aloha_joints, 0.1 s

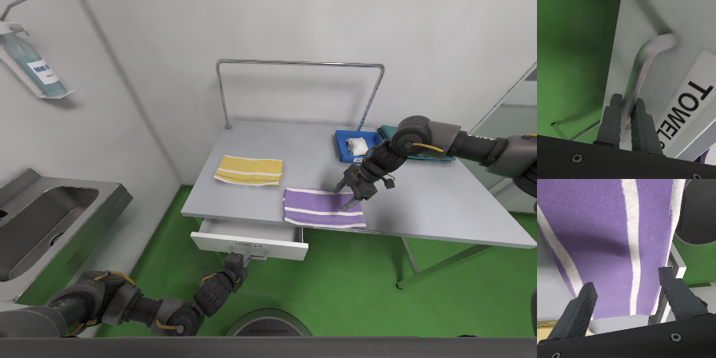R joints 91 48 -100 101 -64 13 50, 513 -258 884, -4 37 -93, -100 -8 0, 70. L joints 27 31 -109 116 62 -50 -54, 376 80 699, 71 -37 -61, 63 -7 77, 12. Torso joints 707. Base. Head 0 47. Camera 130 0 1403, 68 0 -73, 0 -100 0
[0.479, 0.535, -1.900, 2.020, 1.085, -0.868, -0.946, 0.11, 1.581, 0.833, -1.742, 1.763, -1.120, 0.232, 0.876, 0.64, 0.707, 0.000, 0.000, 0.000, -0.001, 0.822]

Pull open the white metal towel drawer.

[0.446, 0.549, -1.913, 2.061, 1.104, -0.864, -0.976, 0.00, 1.582, 0.834, -1.741, 1.764, -1.121, 0.231, 0.876, 0.64, 0.707, 0.000, 0.000, 0.000, -0.003, 0.822]
